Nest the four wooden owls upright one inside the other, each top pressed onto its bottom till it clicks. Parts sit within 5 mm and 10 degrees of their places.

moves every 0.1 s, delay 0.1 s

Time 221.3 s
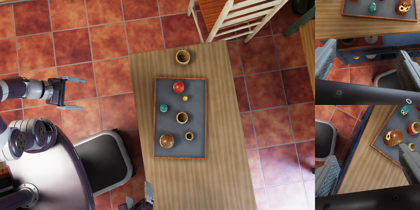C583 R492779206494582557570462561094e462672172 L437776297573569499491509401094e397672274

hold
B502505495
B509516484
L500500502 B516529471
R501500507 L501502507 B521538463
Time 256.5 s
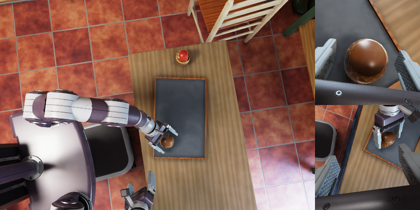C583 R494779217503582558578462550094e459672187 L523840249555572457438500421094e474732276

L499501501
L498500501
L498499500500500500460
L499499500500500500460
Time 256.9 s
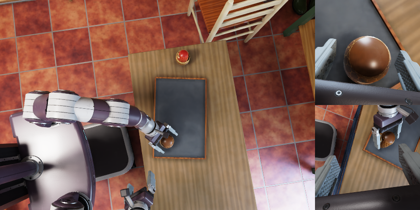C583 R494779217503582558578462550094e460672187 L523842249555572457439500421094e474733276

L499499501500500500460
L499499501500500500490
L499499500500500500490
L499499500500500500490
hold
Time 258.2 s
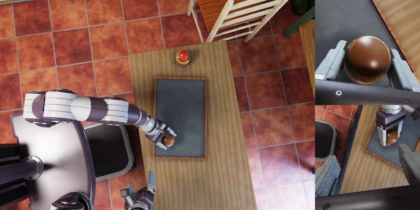C583 R494779217502582558578462550094e460672187 L524837252556572459441500419064e473729278

L511484547500487500500
L511485550500487500500
L512484551501487499500
L511484551501486500500
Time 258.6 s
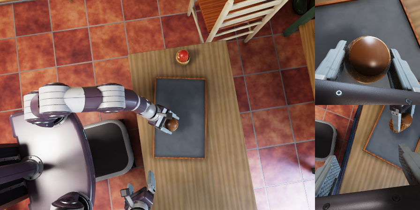C583 R494779217503582558578462550094e460672187 L529830272562572469456499410064e471722289

L510484550500486500500
L511483550500486500500
L511483551501486500500
L511484551501486500500
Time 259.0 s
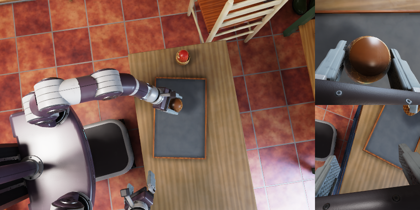C583 R494779217503582558578462550094e460672187 L534823294567572483476499403064e469717298

L511484550501486500500
L510484549500487500500
L509484547500487499500
L508487540501489499500
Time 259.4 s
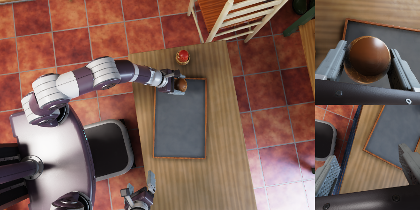C583 R494779217503582558578462550094e460672187 L539816316569572496495500400064e467714306

L506490531501491500500
L504492521501494500500
L502494513500496500500
L501497506
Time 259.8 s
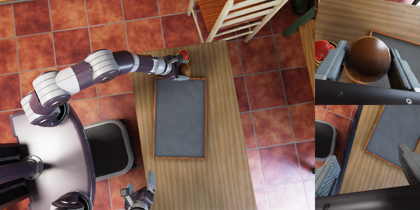C583 R494779217503582558578462550094e459672187 L542812330569572506509500400064e466713310

hold
hold
hold
L499498505
L500499512
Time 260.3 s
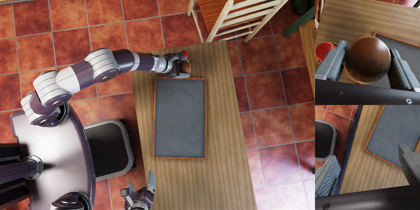C583 R494779217503582558578462550094e459672187 L543812332569572507510500401064e466713311

L501499522
L503499531
L503499535
L502500533
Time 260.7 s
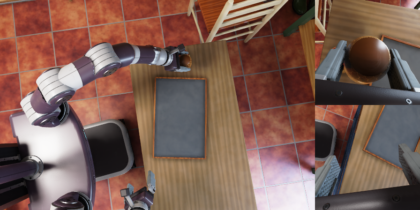C583 R494779217503582558578462550094e459672187 L544812341569572507510500401064e467715317

L501507525
L501515515
L500522507
L500527501
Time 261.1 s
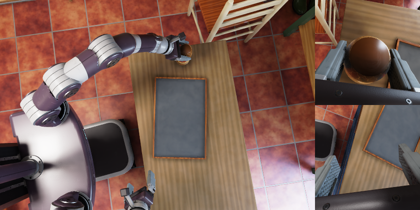C583 R494779217503582558578462550094e459672187 L545816352569572507510500401064e468720324

L499527499
L499524499
L499517499
L499510499
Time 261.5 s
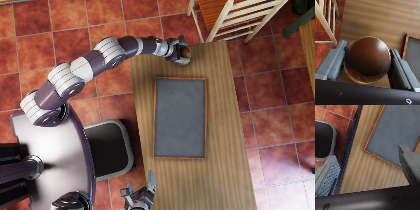C583 R494779217503582558578462550094e459672187 L545828353569572507510500401064e469731325

L498508499
L498508499
L498511498
L498514499
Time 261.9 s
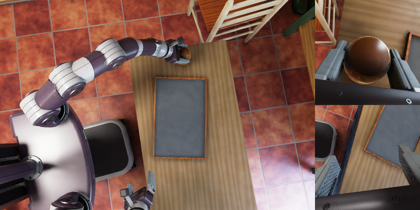C583 R493779217503582558578462550094e460672187 L545830353570571507510500401064e470734326

hold
hold
hold
L498508499
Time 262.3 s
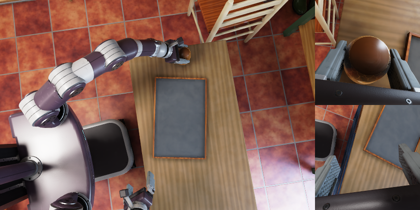C583 R493779216503582558578462550094e460672187 L545830353571570507510500401064e470735326

L498503499
L498498499
L498494499
L498493499
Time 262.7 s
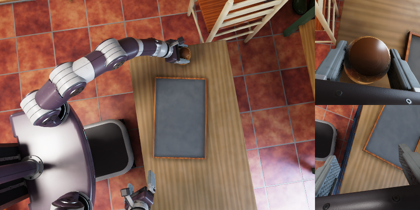C583 R494779217502582558578462550094e460672187 L545830353569572507510500401064e470734326

hold
hold
L499498499
hold
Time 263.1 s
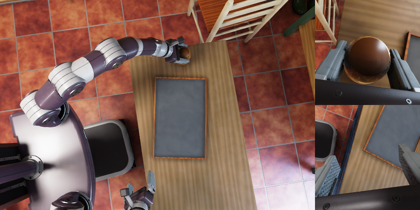C583 R494779217503582558578462550094e459672187 L545829353569572507510500401064e469732325

hold
hold
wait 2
L499501499
L499504499
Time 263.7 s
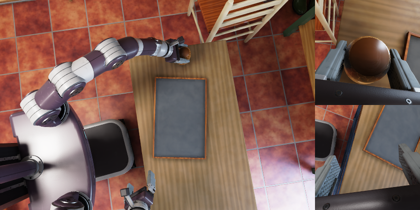C583 R494779217503582558578462550094e459672187 L545829353569572507510500401064e469732325

hold
L499500499501500500530
L499499499
hold
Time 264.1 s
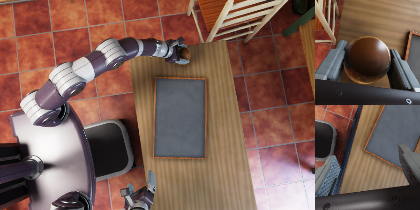C583 R494779217503582558578462550094e459672187 L545830353569572507510500401069e470733325

hold
L499498500
L498493500
L495486499
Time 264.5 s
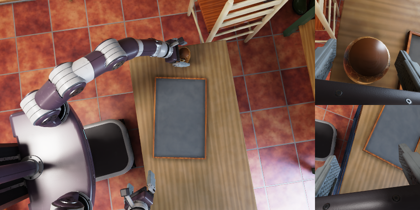C583 R494779217503582558578462550094e459672187 L545830353569572508510501401094e470733325

L490476498
L485467497
L480463497
L477463497
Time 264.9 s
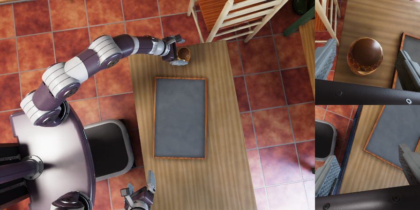C583 R494779217502582558578462550094e459672187 L540818352569572508511501401094e467723324

L478469497
L481476497
L486483498
L491489498
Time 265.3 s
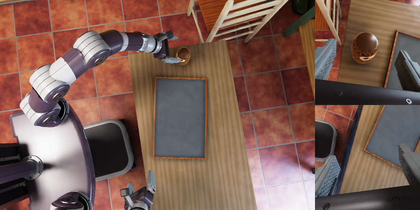C583 R494779217503582558578462550094e460672187 L532806351569572508511501401094e459709322

L495495499
hold
hold
L499499499
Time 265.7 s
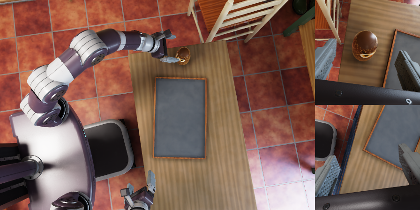C583 R494779217503582558578462550094e460672187 L530804351569572508510501401094e458706322

hold
hold
hold
hold
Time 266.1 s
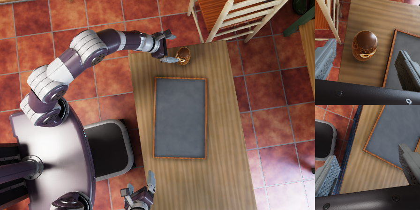C583 R494779217503582558578462550094e460672187 L530804351569572508510501401094e458706322

hold
hold
hold
hold
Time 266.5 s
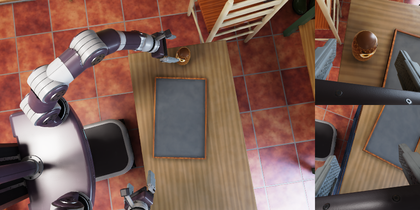C583 R494779217503582558578462550094e460672187 L530804351569572508510501401094e458706322

done
